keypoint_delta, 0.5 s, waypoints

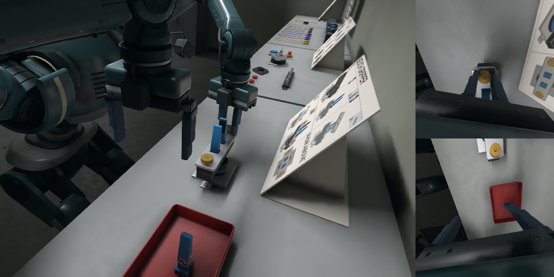R -74 234 348, 0 100 -1, 95 -1 -32, 110. L 77 333 582, 0 100 0, 79 0 -61, 27. Base. Camera 428, 4 54 84, 100 -7 0

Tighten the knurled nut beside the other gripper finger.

R500499500500500500500501501 L500499500465501506538501489 B501500500
